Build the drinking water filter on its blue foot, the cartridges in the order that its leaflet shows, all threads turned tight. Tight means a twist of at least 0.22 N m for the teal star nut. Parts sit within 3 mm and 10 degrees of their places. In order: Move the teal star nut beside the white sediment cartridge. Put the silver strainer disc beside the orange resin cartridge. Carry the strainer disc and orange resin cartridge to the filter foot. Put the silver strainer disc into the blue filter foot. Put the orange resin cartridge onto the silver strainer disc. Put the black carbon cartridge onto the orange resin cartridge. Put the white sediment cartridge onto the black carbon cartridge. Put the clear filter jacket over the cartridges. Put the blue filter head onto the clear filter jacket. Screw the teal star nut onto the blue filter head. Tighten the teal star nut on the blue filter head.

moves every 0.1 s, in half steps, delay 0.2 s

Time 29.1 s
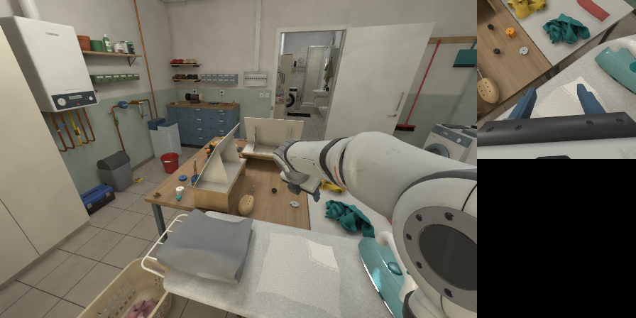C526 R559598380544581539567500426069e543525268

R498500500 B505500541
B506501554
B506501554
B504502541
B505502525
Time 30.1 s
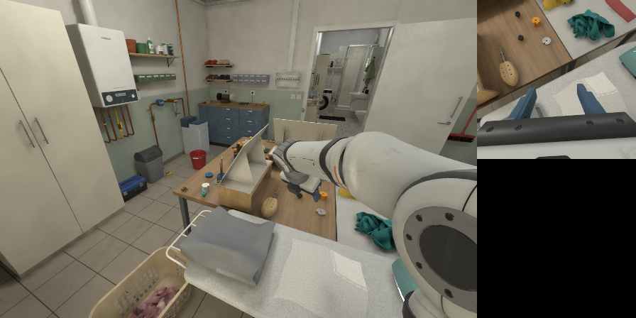C526 R559598380544581539567500426069e543525267

B534500493
B526500493
B515500493
hold
hold
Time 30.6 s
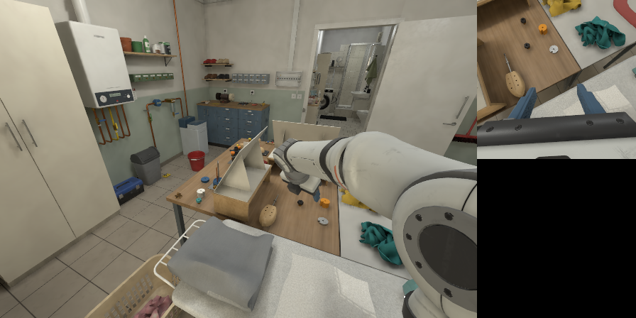C526 R559599380543581539567500426069e543525267

hold
hold
R510514510500502500500 B500500500
R522530520502504498500
R539550535502508498500
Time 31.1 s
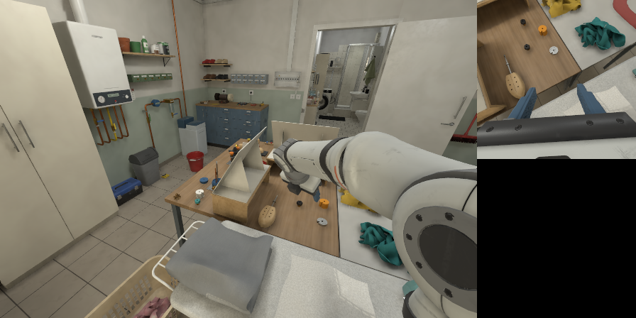C526 R559598380544581539567500426069e543525268

R547562545504510498500
R553570551504510496500
R555572551504510494500
R557574549504510496500
R555572551504510496500
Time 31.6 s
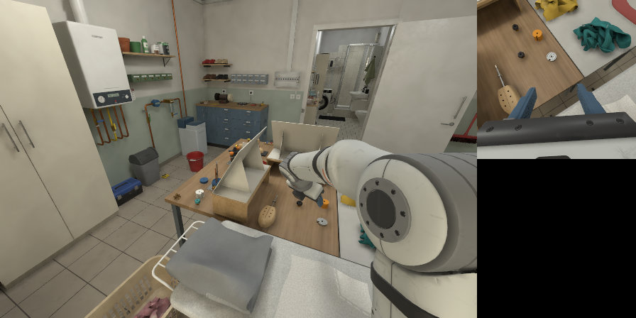C526 R570613391549579537561500421069e544529282

R557574551502512496500
R555574553502512494500
R557574551504510494500
R555572551504510496500
R555572551504510496500
